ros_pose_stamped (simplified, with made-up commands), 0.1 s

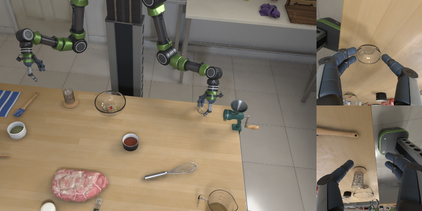R 411 -410 132, 0 26 -97, -100 0 0, 74, tips 0 -46 145, 12 44 146, -12 45 147. L 409 587 31, 10 -24 -97, 92 39 0, 59, tips 0 38 146, 12 -37 146, -12 -38 147. Base. Camera 1695 442 1412, -67 -7 -74, -15 99 5
right_pose: {position: {x: 0.4109, y: -0.4103, z: 0.1323}, orientation: {x: -0.701, y: 0.701, z: 0.092, w: 0.092}}
right_gripper: {position: 0.0737}
right_thumb: {thumb_x: 0.0000, thumb_y: -0.0460, thumb_z: 0.1452}
right_index: {index_x: 0.0115, index_y: 0.0444, index_z: 0.1464}
right_middle: {middle_x: -0.0115, middle_y: 0.0450, middle_z: 0.1469}
left_pose: {position: {x: 0.4090, y: 0.5874, z: 0.0305}, orientation: {x: 0.547, y: 0.827, z: -0.072, w: 0.109}}
left_gripper: {position: 0.0588}
left_thumb: {thumb_x: 0.0000, thumb_y: 0.0382, thumb_z: 0.1455}
left_index: {index_x: 0.0115, index_y: -0.0372, index_z: 0.1463}
left_middle: {middle_x: -0.0115, middle_y: -0.0380, middle_z: 0.1468}
base: {forward: 0.0000, left: 0.0000, turn_left: 0.000}

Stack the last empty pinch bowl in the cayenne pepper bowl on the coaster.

right_pose: {position: {x: 0.4108, y: -0.4103, z: 0.1323}, orientation: {x: -0.701, y: 0.701, z: 0.093, w: 0.093}}
right_gripper: {position: 0.0741}
right_thumb: {thumb_x: 0.0000, thumb_y: -0.0463, thumb_z: 0.1452}
right_index: {index_x: 0.0115, index_y: 0.0448, index_z: 0.1464}
right_middle: {middle_x: -0.0115, middle_y: 0.0460, middle_z: 0.1468}
left_pose: {position: {x: 0.4089, y: 0.5873, z: 0.0268}, orientation: {x: 0.547, y: 0.827, z: -0.072, w: 0.108}}
left_gripper: {position: 0.0503}
left_thumb: {thumb_x: 0.0000, thumb_y: 0.0333, thumb_z: 0.1455}
left_index: {index_x: 0.0115, index_y: -0.0323, index_z: 0.1463}
left_middle: {middle_x: -0.0115, middle_y: -0.0331, middle_z: 0.1468}
